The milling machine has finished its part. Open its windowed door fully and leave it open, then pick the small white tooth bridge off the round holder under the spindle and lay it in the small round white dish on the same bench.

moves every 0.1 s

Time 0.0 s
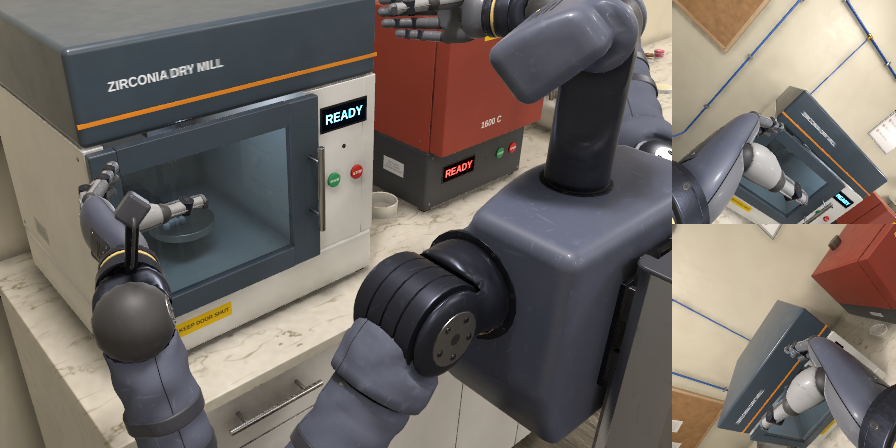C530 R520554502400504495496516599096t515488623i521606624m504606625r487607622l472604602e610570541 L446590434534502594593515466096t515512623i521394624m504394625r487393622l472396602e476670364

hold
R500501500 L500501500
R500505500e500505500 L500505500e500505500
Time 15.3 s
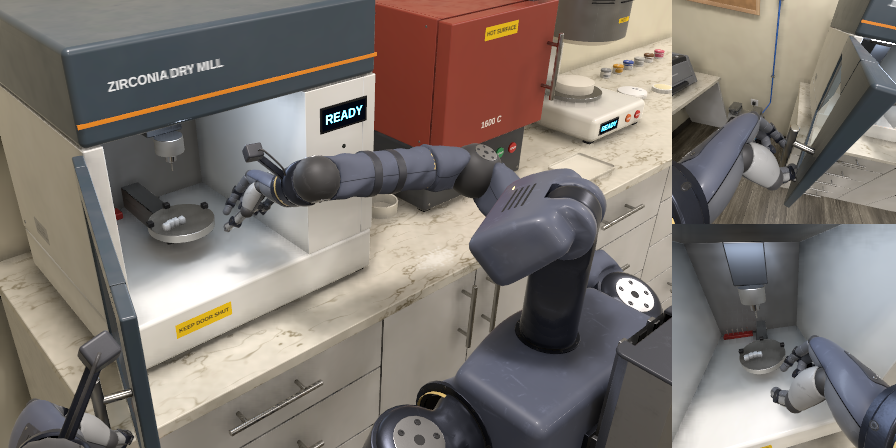C530 R451647519435576500482484597016t515525624i515568625m506543574r490540566l478539560e559630527 L440633382530571564591500458016t515475624i515433625m506456574r490460566l479461560e482670324

R461502525499492497500 L503499500500499500500
R467501522499494498500 L500495496e501496499
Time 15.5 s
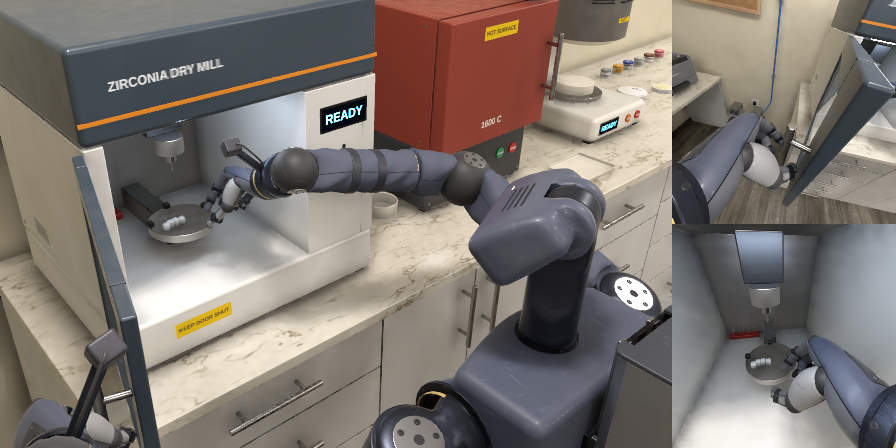C530 R442648524437578496476486596016t515525624i515568625m506543574r490540566l478539560e554633524 L441633382529571564591500458015t515474624i515433625m506456574r490460566l479461560e483670324

R473500518499495498500 L497491492e504490497
R480499513499496498500 L495487488e503483497
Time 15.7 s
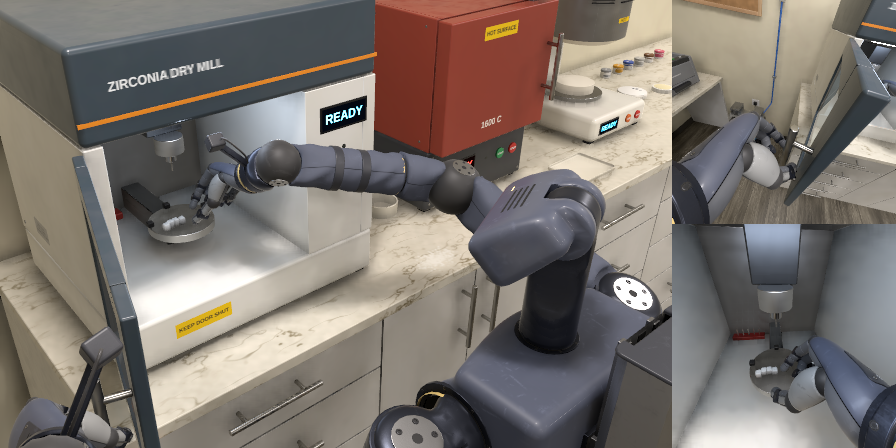C530 R437648527439579494473486595016t515525624i515568625m506543574r490540566l478539560e550635520 L440632381529571564591500459015t515474624i515433625m506456574r490460566l479461560e483668323

R486499510 L494483485e502481497
R493499506500499500500e495501494 L493482484e502479499
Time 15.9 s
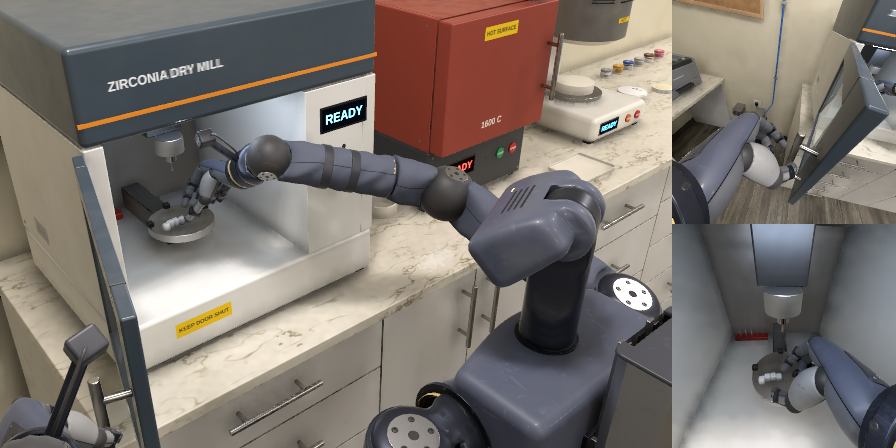C530 R432648530440580491470488595016t515525624i515568625m506543574r490540566l478539560e547636517 L439627377529571564591500459014t515474624i515433625m506456574r490460566l479461560e484663323

Re499499498 L493482484e503479500
L495485487e502481500
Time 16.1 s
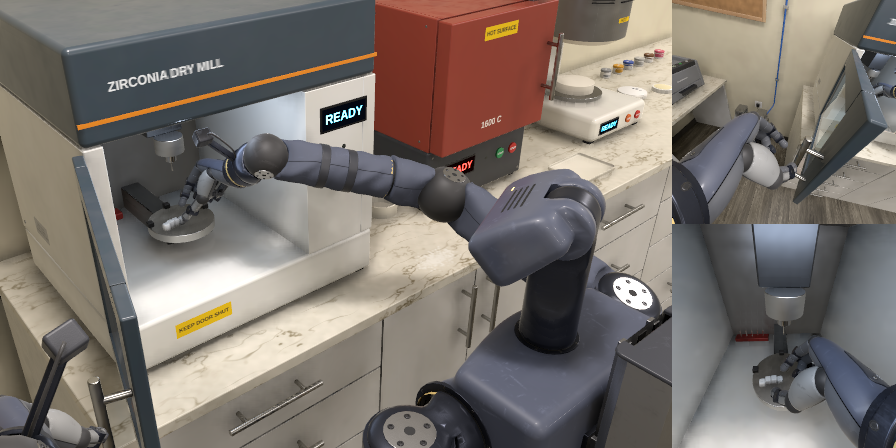C530 R432648530441580491469488594016t515525624i515568625m506543574r490540566l478539560e546635516 L437624374529571564591500458014t515474624i515433625m506456574r490460566l479461560e484658323

L497490492e502487500
L498495496e501493500
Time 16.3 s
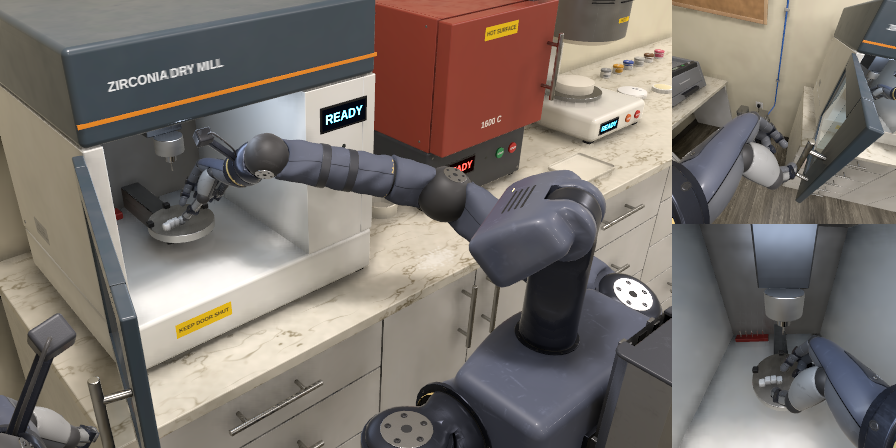C530 R432648530440580491469488594016t515525624i515568625m506543574r490540566l478539560e546635516 L436621371529571564591500458014t515474624i515433625m506456574r490460566l479461560e485655323

Le500498500
hold
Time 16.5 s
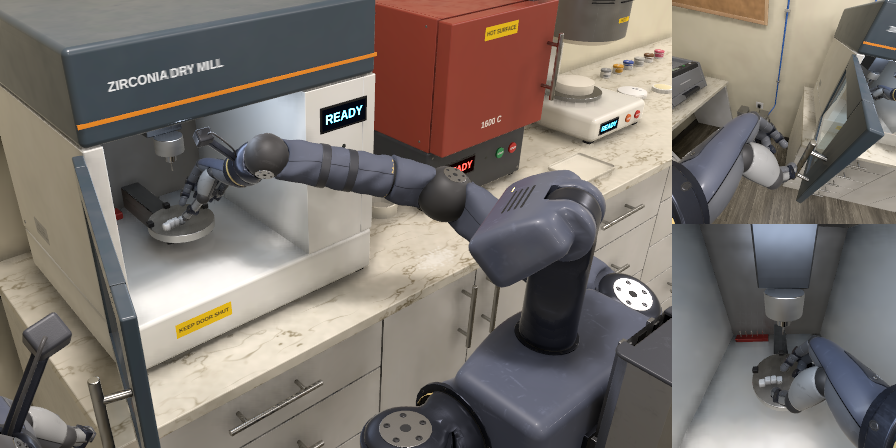C530 R432648530440580491469488594016t515525624i515568625m506543574r490540566l478539560e546635516 L436620371529571564591500458014t515474624i515433625m506456574r490460566l479461560e485655323

hold
R496504500500499500500
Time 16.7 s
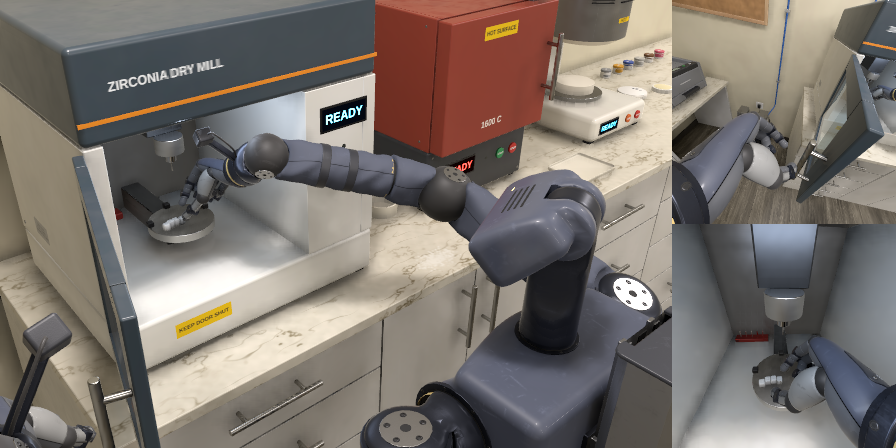C530 R432648530440580491469488594016t515525624i515568625m506543574r490540566l478539560e546635516 L436621371529571564591500458014t515474624i515433625m506456574r490460566l479461560e485655323

R491508500500498500500
R489511499500498500500 L500500500
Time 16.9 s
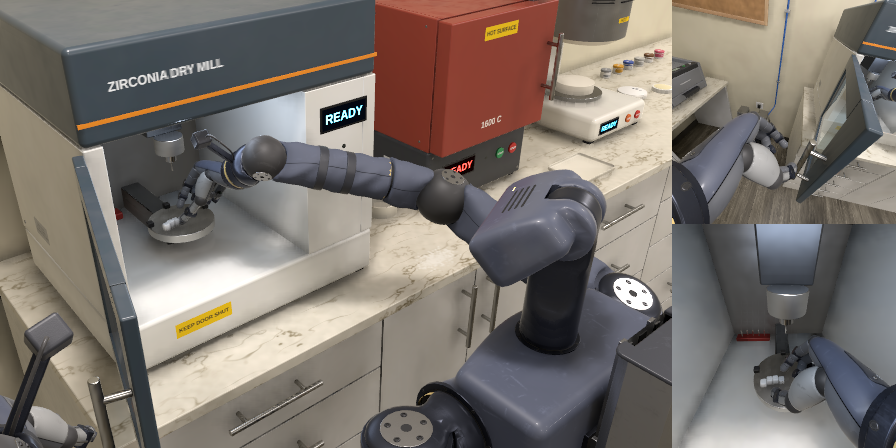C530 R430650530441580490468488594016t515525624i515568625m506543574r490540566l478539560e545637515 L436620371529571564591500458014t515474624i515433625m506456574r490460566l479461560e485655323

R490511499
R493510500
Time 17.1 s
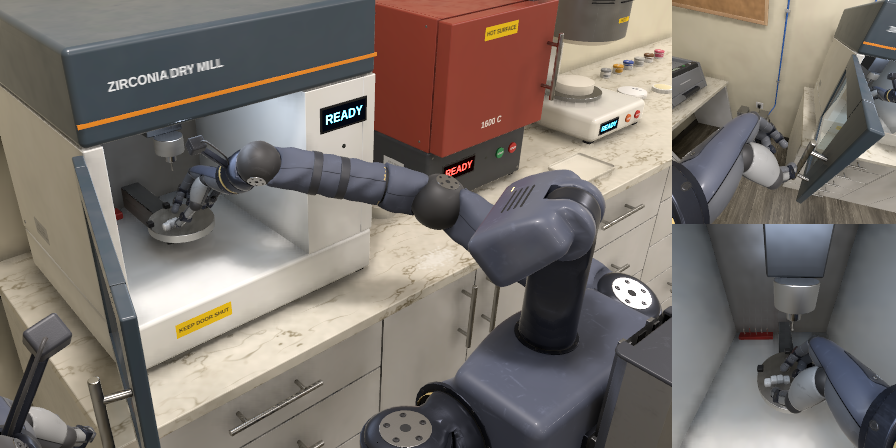C530 R428653530441580490467488594016t515525624i515568625m506543574r490540566l478539560e543638514 L436621371529571564591500459014t515474624i515433625m506456574r490460566l479461560e485655323

R495508500500499501500
R498505500
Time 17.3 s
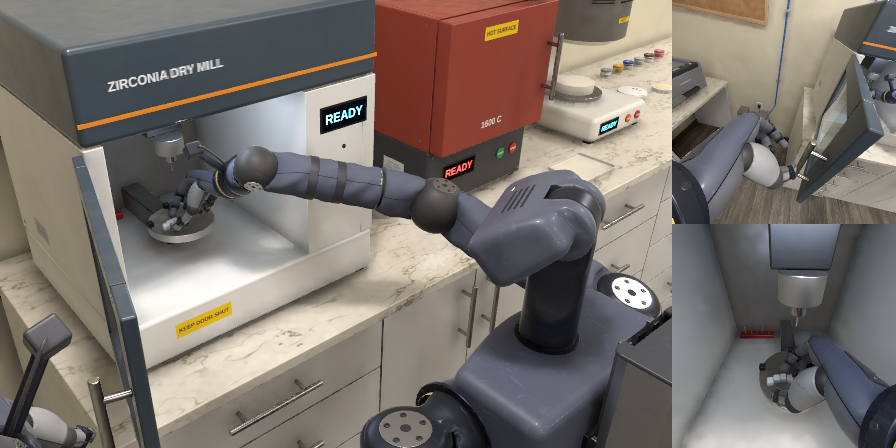C530 R426654530440580489467487593016t515525624i515568625m506543574r490540566l478539560e542639513 L436621371529571564591500459014t515474624i515433625m506456574r490460566l479461560e485655323

hold
R499501500
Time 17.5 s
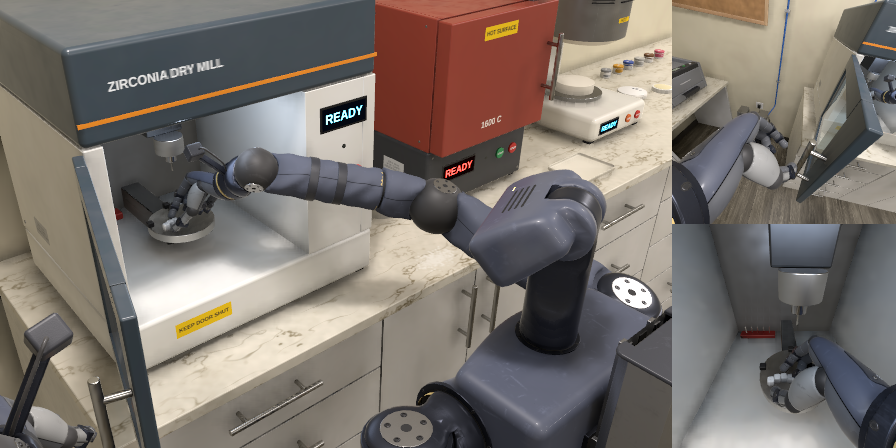C530 R426655530440579489466487593015t516526624i515568625m506543574r490540566l478539560e543639513 L436620371529571564591500459014t515474624i515433625m506456574r490460566l479461560e485655323

R499501500t499504500i500497500
Rt499505500
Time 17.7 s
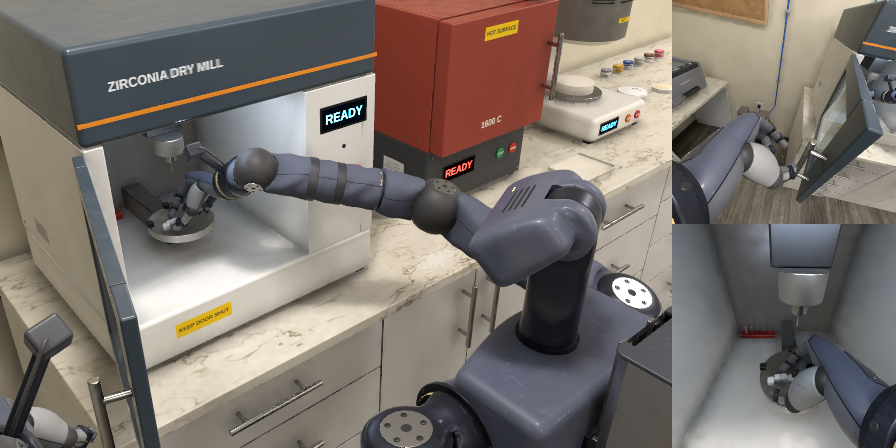C530 R426655530440579489466487593014t516526624i515568625m506543574r490540566l478539560e542639513 L436621371529571564591500459014t515474624i515433625m506456574r490460566l479461560e485655323

Ri500496500
Rt499504500i500496500
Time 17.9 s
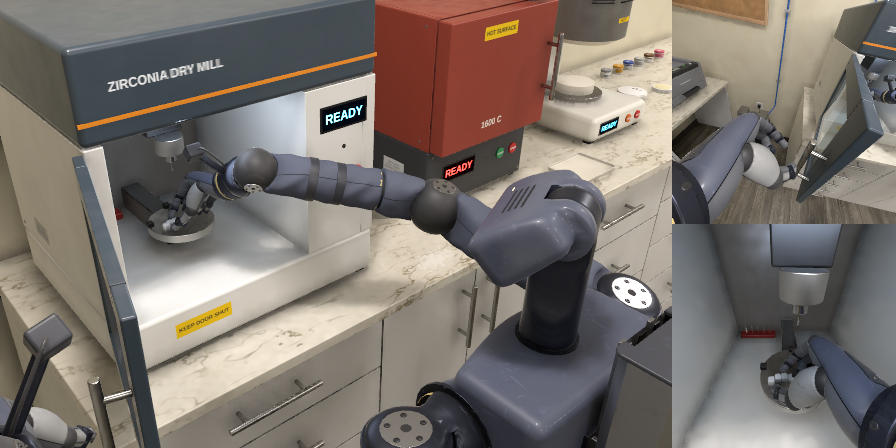C530 R426655530440579489466488593010t516530624i516565625m506543574r490540566l478539560e542640513 L436621371529571564591500459014t515474624i515433625m506456574r490460566l479461560e485655323

Rt499503500
Rt499503500i500496500
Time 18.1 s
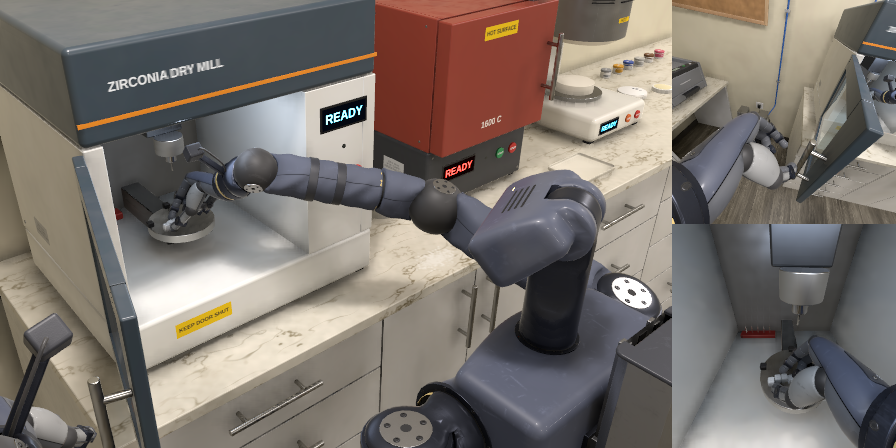C530 R426655530440579489466488593007t516531624i516563625m506543574r490540566l478539560e542640513 L436621371529571564591500459014t515474624i515433625m506456574r490460566l479461560e485655323

Rt499504500i500496500
Rt499504500i500496500
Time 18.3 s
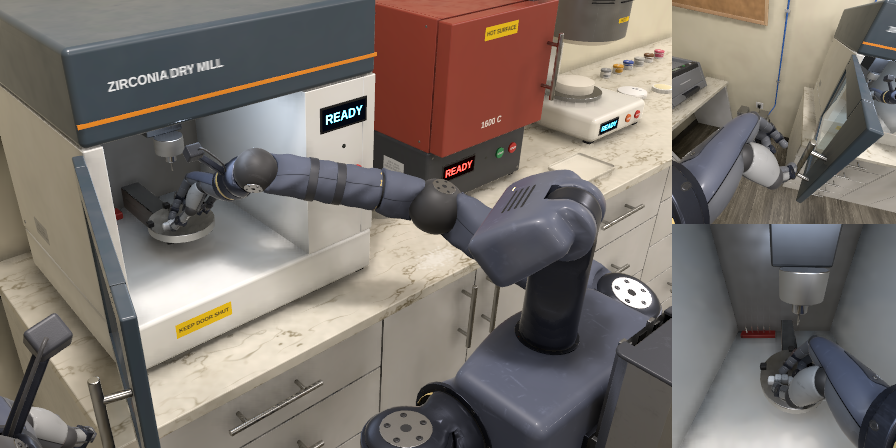C530 R426655530440579489466488593005t516533624i516561625m506543574r490540566l478539560e542640513 L436621371529571564591500459014t515474624i515433625m506456574r490460566l479461560e485655323

Rt499500500i500499500
Rt499505498i501495498m500500499r500500499l501500499
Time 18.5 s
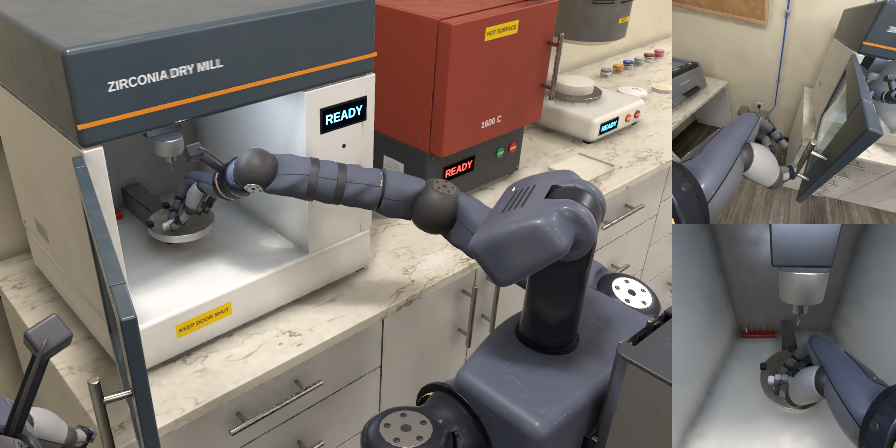C530 R426655530440579489466487593004t516533625i515561626m506543574r490540566l478539560e542640513 L436620371529571564591500459014t515474624i515433625m506456574r490460566l479461560e485655323

Rt500510496i502489496m500500497r500500497l501500497
Rt500510497i502491497
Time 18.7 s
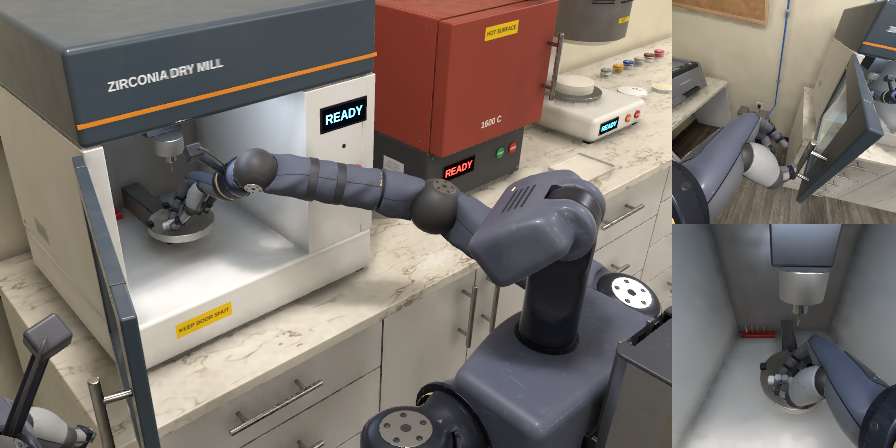C530 R426655530440579489466488593003t516534624i516559625m506544573r490540565l479539558e542640513 L436621371529571564591500459014t515474624i515433625m506456574r490460566l479461560e485655323

Rt500505499i501496499m500500497r500500497l501500497
Ri500496499m500500497r500500497l500500498
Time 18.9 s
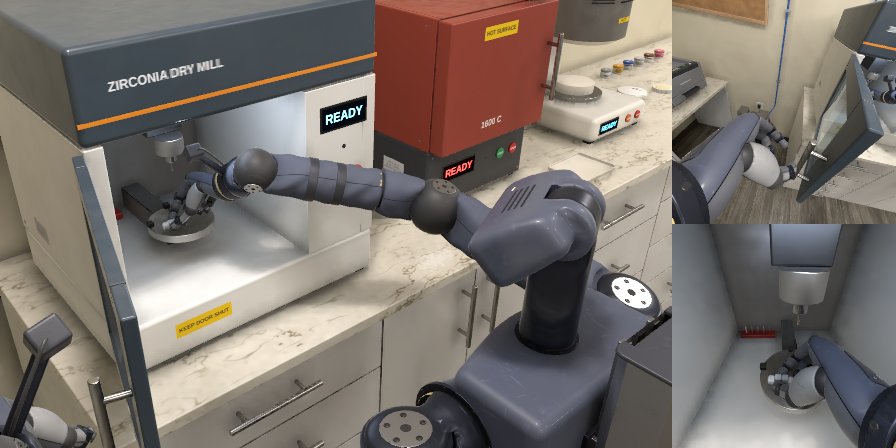C530 R426655530440579489466487593002t516534624i516559625m506544572r490540564l479539557e542640513 L436621371529571564591500459014t515474624i515433625m506456574r490460566l479461560e485655323

Rm500500497l500500498
Rm500500497r500500497l500501498
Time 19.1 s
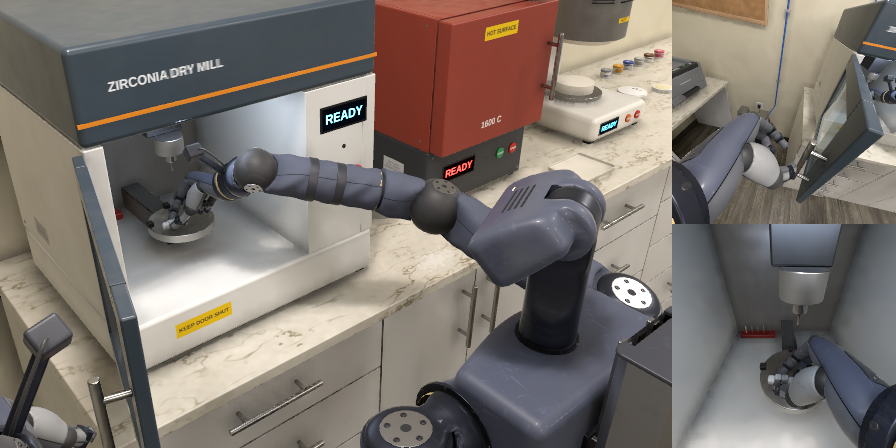C530 R426655530440579489466487593003t516534624i516560625m506544570r490540561l479539555e542640513 L436621371529571564591500458014t515474624i515433625m506456574r490460566l479461560e485655323

hold
R501499500m500500497r500501498l500501498
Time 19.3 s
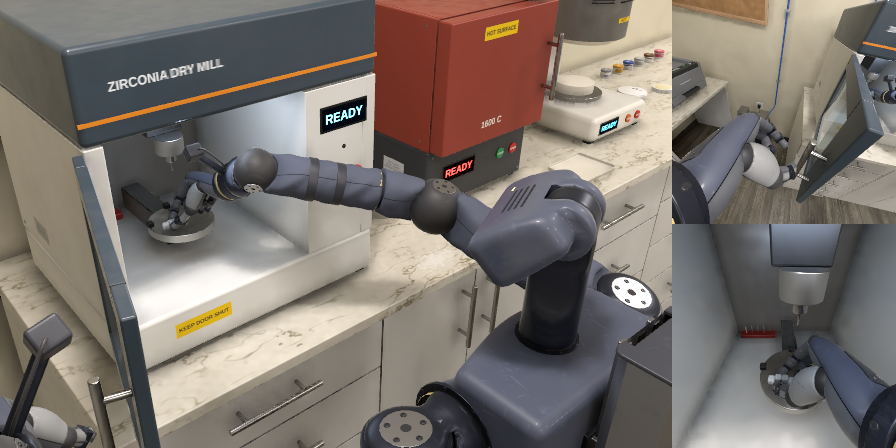C530 R426655530440579489466487593003t516534624i516560625m507544568r490540560l479540554e542640513 L436621371529571564591500458014t515474624i515433625m506456574r490460566l479461560e485655323

R505495498500501500500
R510492496500503500500
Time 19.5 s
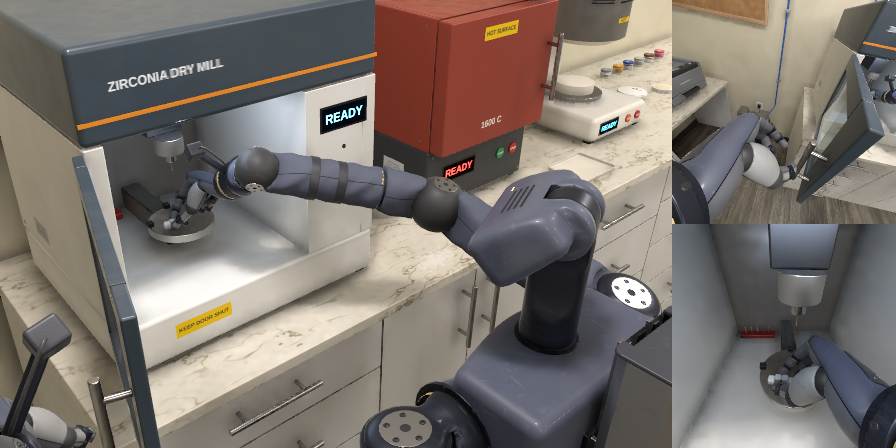C530 R428654529440579490468488594003t516534624i516560625m507544566r490540559l478541553e543639514 L436621371529571564591500458014t515474624i515433625m506456574r490460566l479461560e485655323

R520494492501505500500t500506498i501494498r500502499
R530499487501507500500
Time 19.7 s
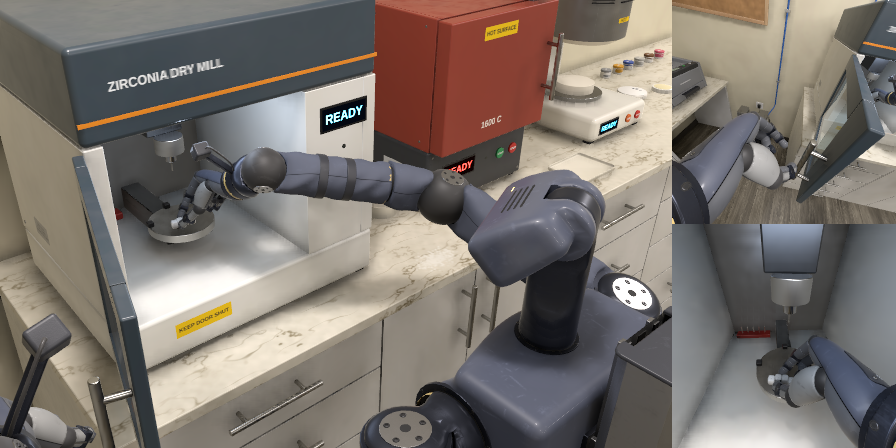C530 R433653527440579493472487595003t516534624i516559625m507544566r490541558l478541553e546637517 L436621371529571564591500458014t515474624i515433625m506456574r490460566l479461560e485655323

R539504485501509500500t500507498
R545508483501510500500t500509497i501493498m500501498r500501499l500501499e524492521
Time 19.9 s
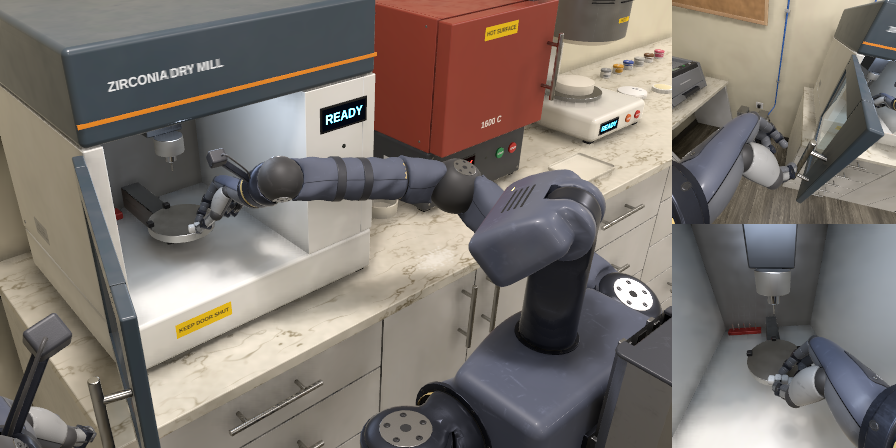C530 R442654523439579499479485597003t516534624i516559625m507544566r490542558l478541553e552634522 L436621371529571564591500458014t515474624i515433625m506456574r490460566l479461560e485655323

R549512482501511500500t500510497i501492498e523494519
R551513483501511500500t501511497i502490497m500501498r499501498l500501499e521494515
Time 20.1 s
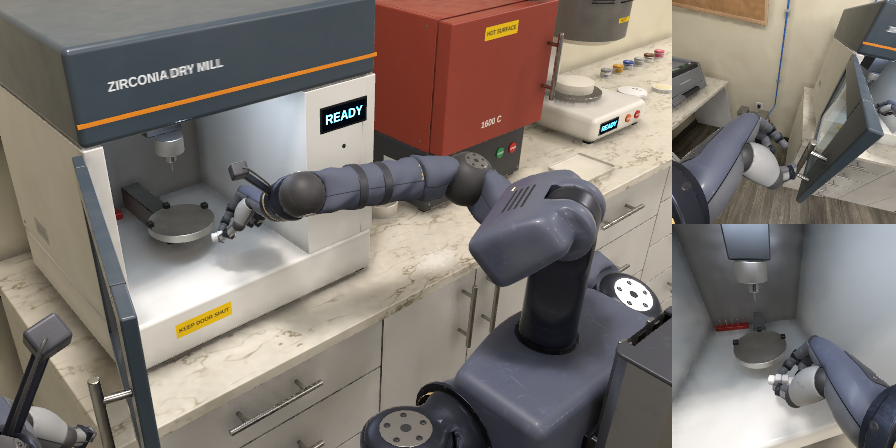C530 R453656520438579504487485598003t516534624i516559625m507545564r490543557l478541552e557633526 L436620371529571564591500458014t515474624i515433625m506456574r490460566l479461560e485655323

R552513486501511499500t501512496i502488496
R552513488500511499500t501513496i502487496m500500499
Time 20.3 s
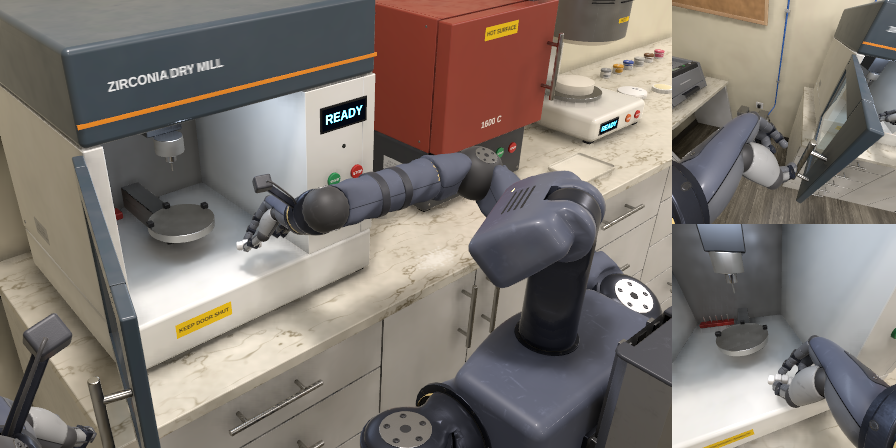C530 R464659517439578510496484599003t516535624i516559625m507545564r490543556l478542551e562632529 L436621371529571564591500458014t515474624i515433625m506456574r490460566l479461560e485655323

R553512492499511499500
R553511496498510499500
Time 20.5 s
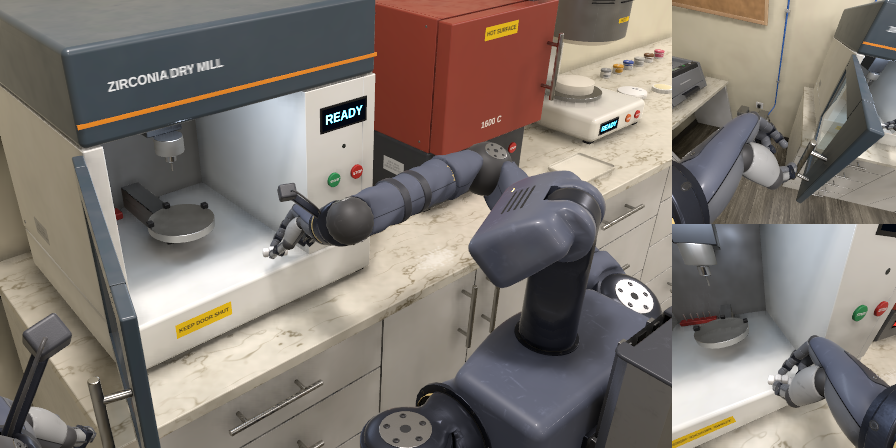C530 R476662515440578514503484599002t516534624i516559625m507545563r489543556l478542551e566631532 L436621371529571564591500458014t515474624i515433625m506456574r490460566l479461560e485655323

R553508503497510499500t501514496l500500499e530485510
R553505510496509499500e539475507
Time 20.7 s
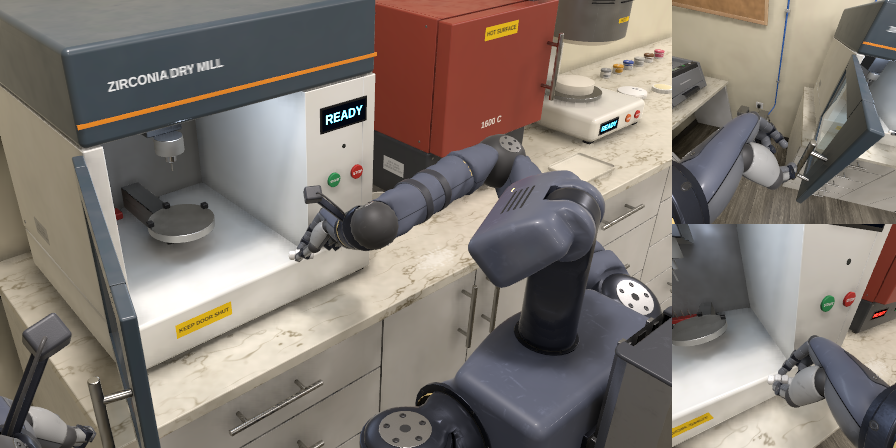C530 R485663516440579516509486599002t516535624i516559625m507545563r489543556l478542551e572628534 L436621371529571564591500458014t515474624i515433625m506456574r490460566l479461560e485655323

R553503517495508499500e545484511
R550502524494507499500e548498517
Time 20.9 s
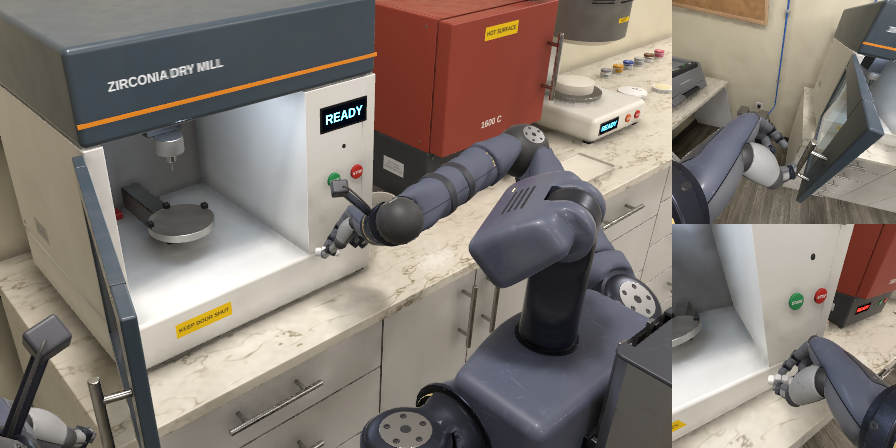C530 R499664521441579517516491598002t516535624i516559625m507545563r489543556l478542551e582624536 L436621370529571565591500458014t515474624i515433625m506456574r490460566l479461560e485655323

R546501531493506499500
R544501535493505499500
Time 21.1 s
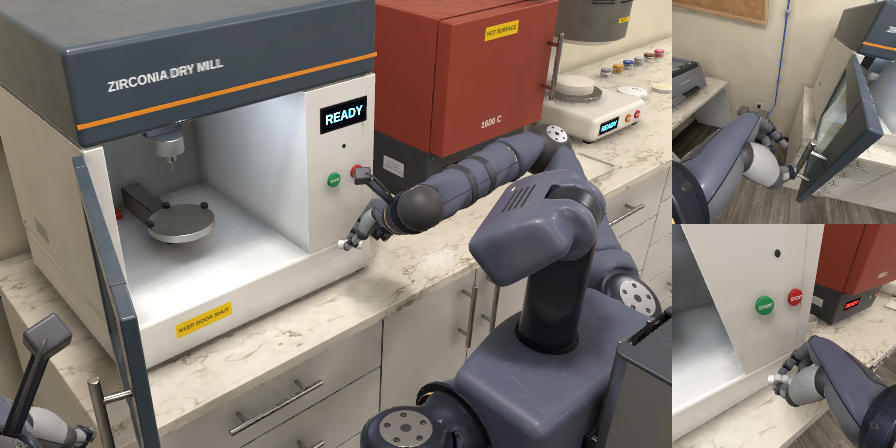C530 R509664528442580515520496598002t516535624i516559625m507545563r489543556l478542551e594626540 L436621371529571564591500458014t515474624i515433625m506456574r490460566l479461560e485655323

R541504536494504499500
R539506537494505499500t501512496i502489496
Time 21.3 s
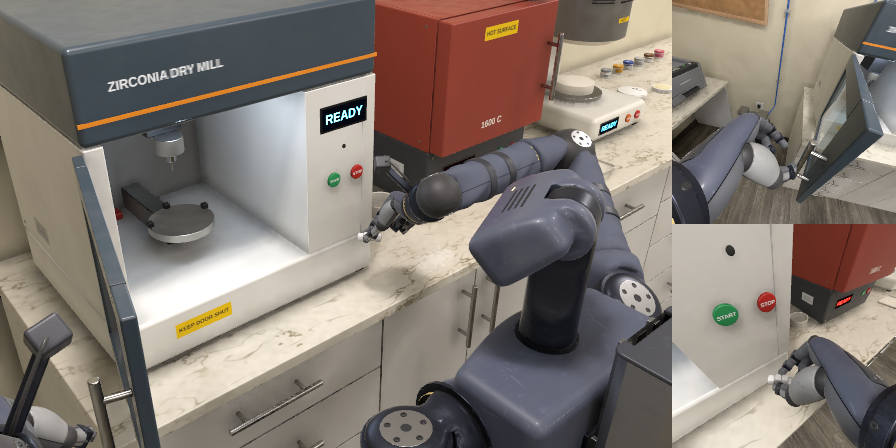C530 R518665536443581513523500597002t516535624i516559625m507545563r489543556l478542551e606629544 L436620371529571564591500458014t515474624i515433625m506456574r490460566l479461560e485655323

R536509540495506499500t501513495i502487495
R533511542496506499500
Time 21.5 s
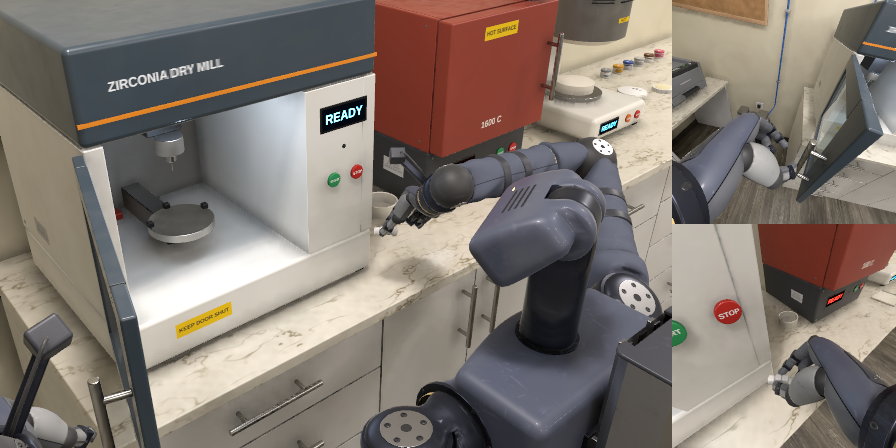C530 R526668545444582513527504596002t516535624i516559625m507545563r489543556l478542551e617634545 L436620371529571564591500458014t515474624i515433625m506456574r490460566l479461560e485655323

R528512545497507498500t500509497i501492497
R523513547498508497500t500506499i500496499l501500501e525512498
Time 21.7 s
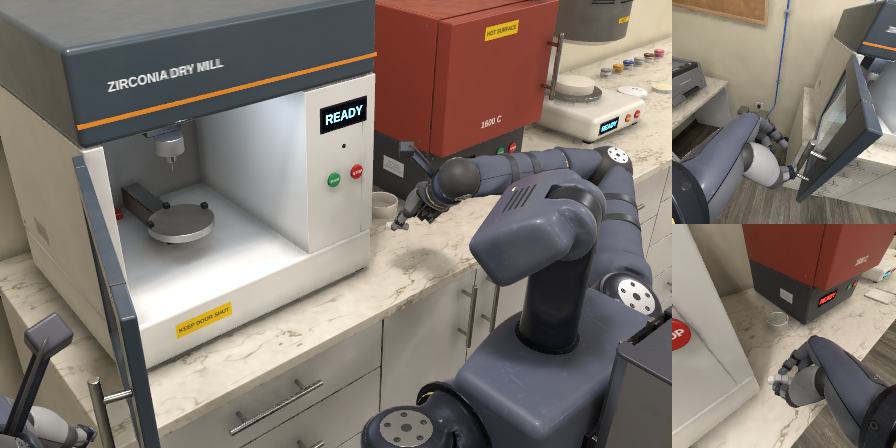C530 R531669552445583513531505595003t516534624i516559625m507545563r489543556l478542551e625639545 L436620371529571564591500458014t515474624i515433625m506456574r490460566l479461560e485655323

R517513549499509497500m500500501r500500501
R511511550500510497500t501507498i501494498r500499501
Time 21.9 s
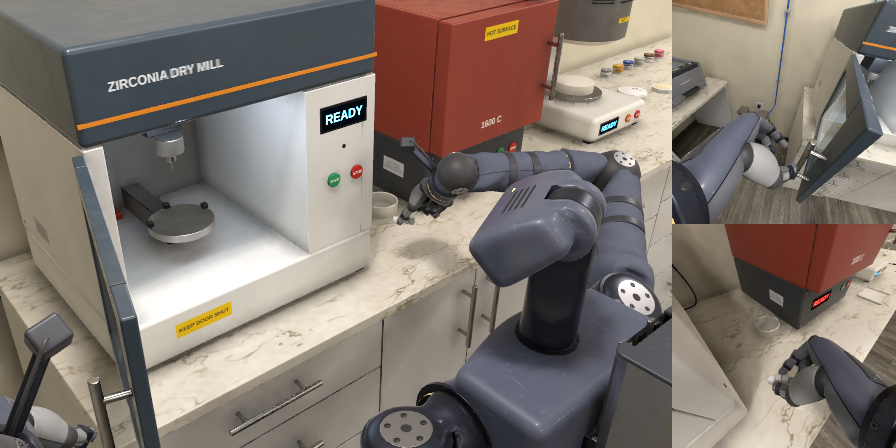C530 R535672563448584516537506593003t516534624i516560625m507545563r489543556l478542551e629641545 L436620371529571564591500458014t515474624i515433625m506456574r490460566l479461560e485655323

R505510552501511496500t500508497i501492497
R499509553502511495500t501509497i502490497r500500499
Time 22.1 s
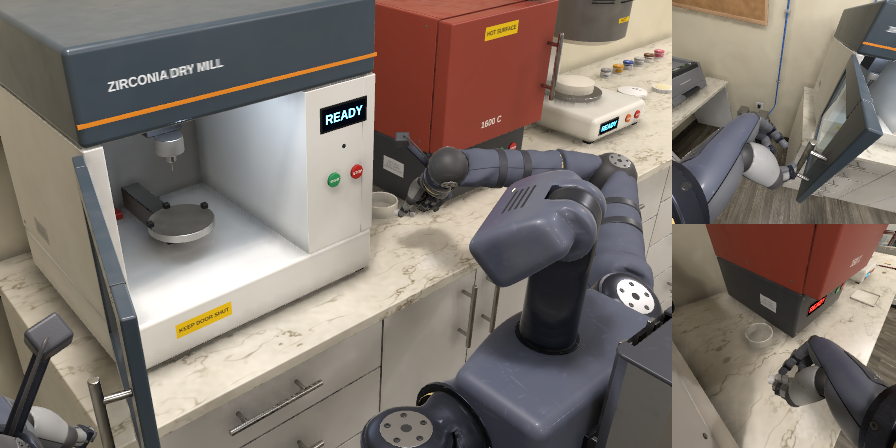C530 R537675575452586520545504589003t516534624i516559625m507545564r490542557l478542551e628642545 L436620371529571564591500459014t515474624i515433625m506456574r490460566l479461560e485655323

R495508552502512495500t501511497i502490497m500500499
R492507552502513495500t501512496i502489496
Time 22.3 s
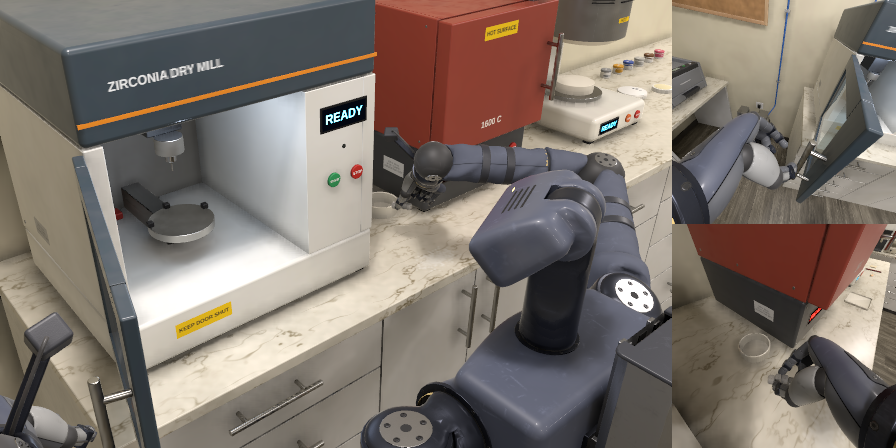C530 R536677590459588526555501584002t516535624i516559625m507545564r490543556l478542551e623643547 L436620371529571564591500459014t515474624i515433625m506456574r490460566l479461560e485655323

R490507550503513494500t501514495i502487495
R489508547504513494500
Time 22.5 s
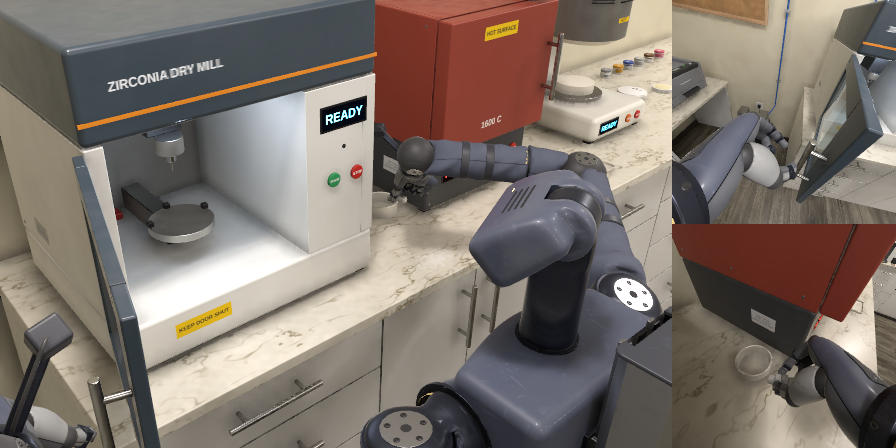C530 R534679601466589531563496578002t516535624i516559625m507545563r490543556l478542551e615643548 L436620371529571564591500459014t515474624i515433625m506456574r490460566l479461560e485655323

R488507541505512495500l500500499
R489507533504510496500t501513496
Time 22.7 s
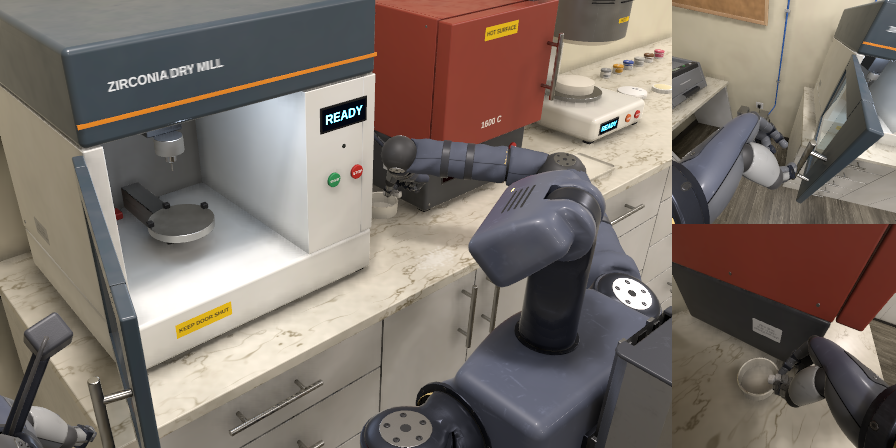C530 R532681610473589536569492572002t516535624i516559625m507545563r490543556l478542551e606643548 L436621371529571564591500459014t515474624i515433625m506456574r490460566l479461560e485655323

R491505524504508497500
R494503516503506498500
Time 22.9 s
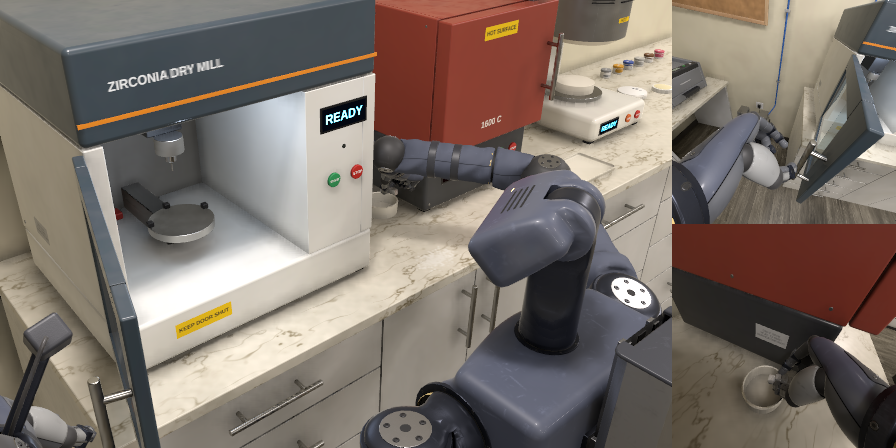C530 R531682615477589540573489568002t516535624i516559625m507545563r490543556l478542551e599644548 L436621371529571564591500459014t515474624i515433625m506456574r490460566l479461560e485655323

R496502508t501511497i501490497
Rt500507498i500494499
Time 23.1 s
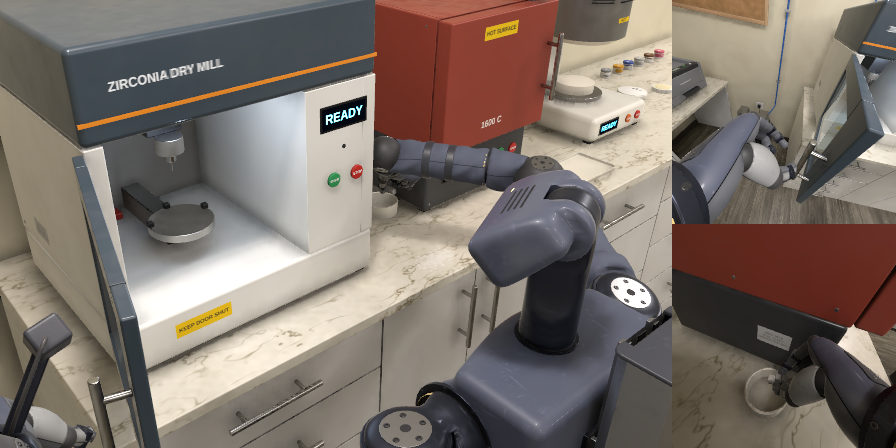C530 R530683617478589540573488567002t516535624i516559625m507545563r490543556l478542551e596645548 L436621371529571564591500459014t515474624i515433625m506456574r490460566l479461560e485655323

R499500500501500500500t500506498i500496499l501500501
R500499500t500505498i501495498m500500501r500500501
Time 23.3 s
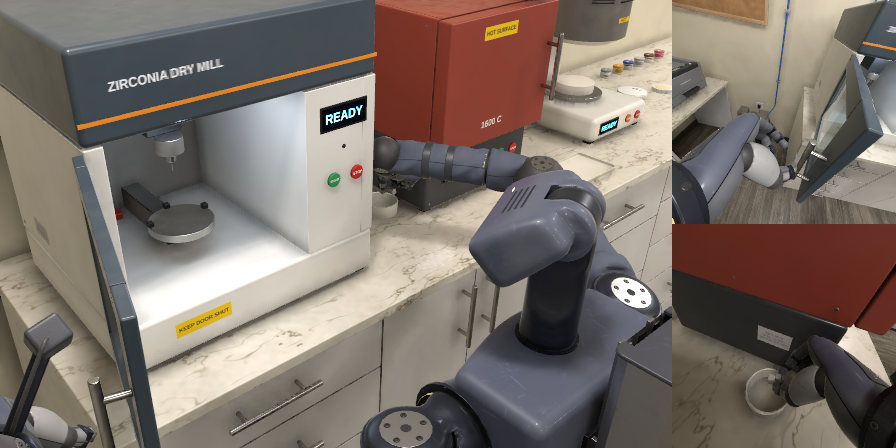C530 R530682617478589541573488567003t516535624i516560625m507545563r490543556l478542551e596645548 L436620371529571564591500459014t515474624i515433625m506456574r490460566l479461560e485655323

R499500500i501494498m500500502l501500502
R498505502
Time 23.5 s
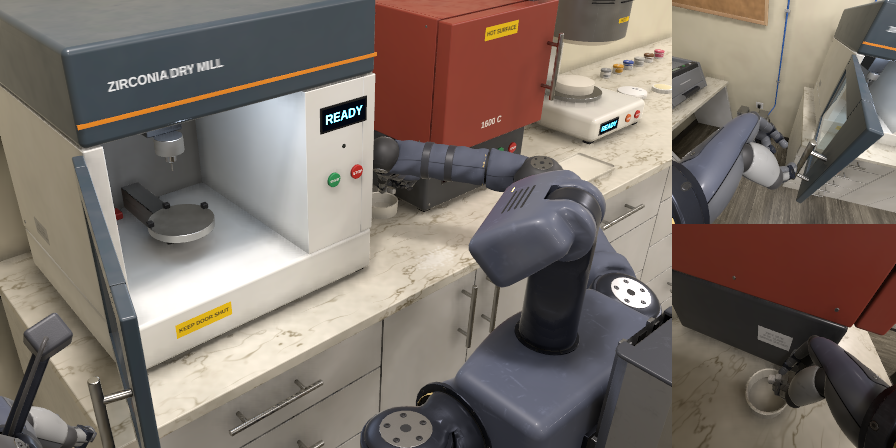C530 R530683617478588541573488567003t516534624i516560625m507545564r490543557l478542552e596645548 L436621371529571564591500459014t515474624i515433625m506456574r490460566l479461560e485655323

R496512504
R495516505
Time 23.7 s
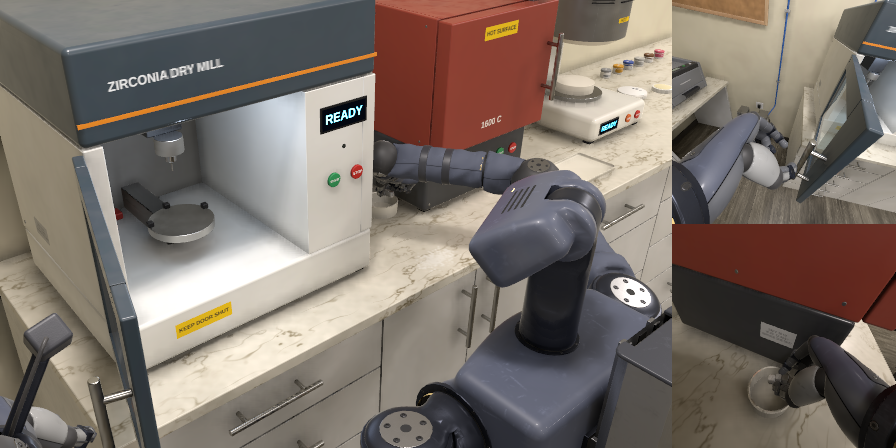C530 R529685618478588541573488567003t516534624i516560625m507545565r490543557l478542552e595646548 L436621371529571564591500459014t515474624i515433625m506456574r490460566l479461560e485655323

R495517505
R496515504
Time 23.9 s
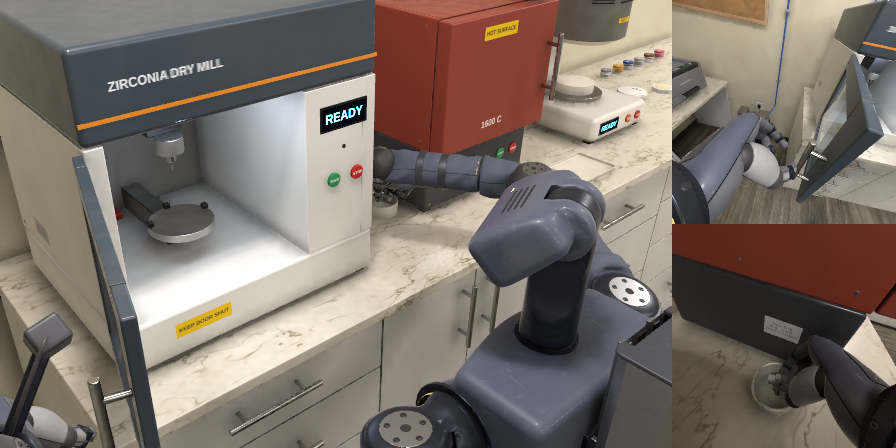C530 R528690619478589541573488567003t516534624i516560625m507545565r490543557l478542552e593648548 L436621371529571564591500459014t515474624i515433625m506456574r490460566l479461560e485655323

R498513503
R499511502
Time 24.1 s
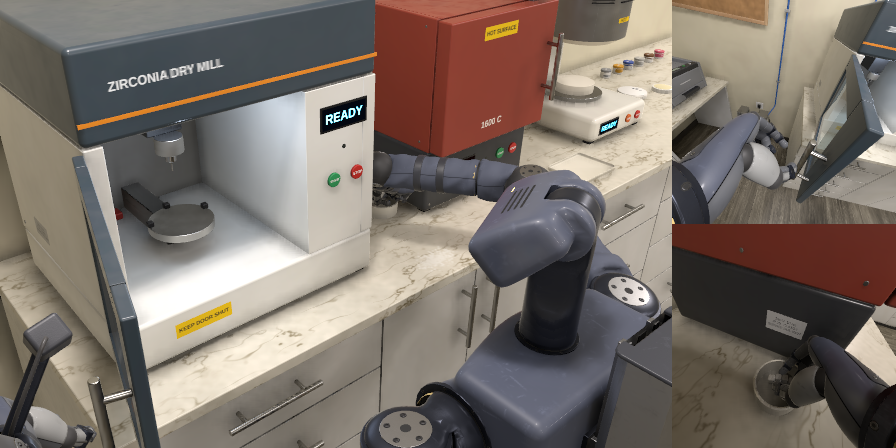C530 R528692620478588541574488567003t516534624i516560625m507545565r490543557l478542552e592649548 L436621371529571564591500459014t515474624i515433625m506456574r490460566l479461560e485655323

R499509501t500504499i500496499
Rt500501500i500499500
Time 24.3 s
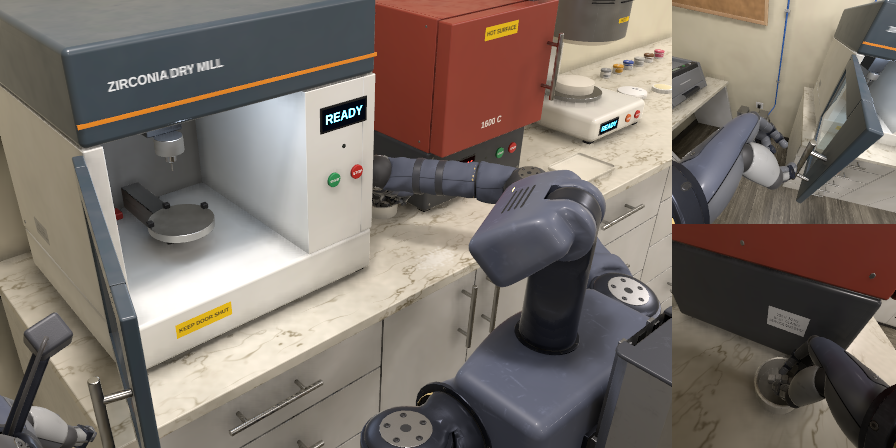C530 R527694620478588541573488567003t516534624i516560625m507545565r490543557l478542552e592650548 L436621371529571564591500458014t515474624i515433625m506456574r490460566l479461560e485655323

R500502500t500499500i500501500
Rt500499500
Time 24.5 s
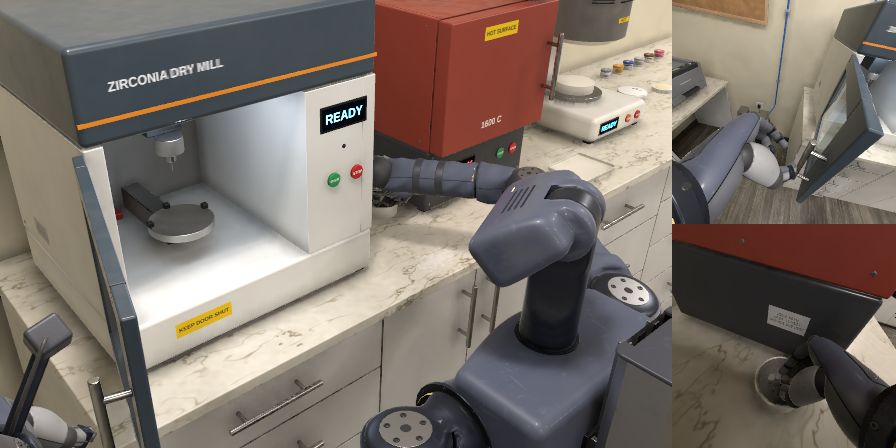C530 R527694620478588541573488567004t516533624i515561625m507545565r490543557l478542552e592651548 L436621371529571564591500458014t515474624i515433625m506456574r490460566l479461560e485655323

hold
hold
